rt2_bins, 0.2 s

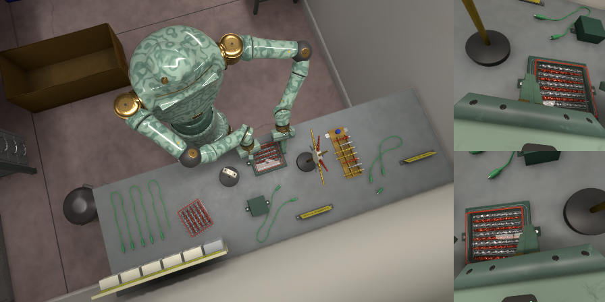R 491 114 52, 53 -6 -85, -13 -99 0, 0. L 530 288 52, 69 -25 -68, -34 -94 0, 0. Base. Camera 605 -121 1463, -16 11 -98, 54 84 1

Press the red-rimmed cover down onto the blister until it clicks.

0 129 136 129 125 111 147 255 127 121 129 128 128 107 255 128 128 128
